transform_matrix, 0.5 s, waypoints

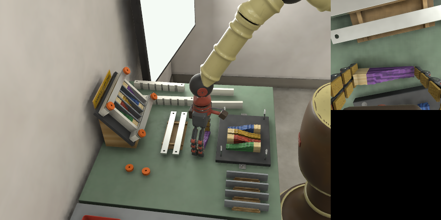R 576 111 8, 0 0 -100, -16 -99 0, 123. Base. Camera 451 1081 1022, 20 -73 -65, -98 -19 -8
matrix: 0.987 -0.162 -0.001 0.576 -0.162 -0.987 0.000 0.111 -0.001 0.001 -1.000 0.008; gripper: 0.123
base: 0.000 0.000 0.000

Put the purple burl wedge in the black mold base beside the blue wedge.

matrix: 0.910 -0.415 0.000 0.560 -0.415 -0.910 -0.001 0.097 0.001 0.000 -1.000 0.049; gripper: 0.113
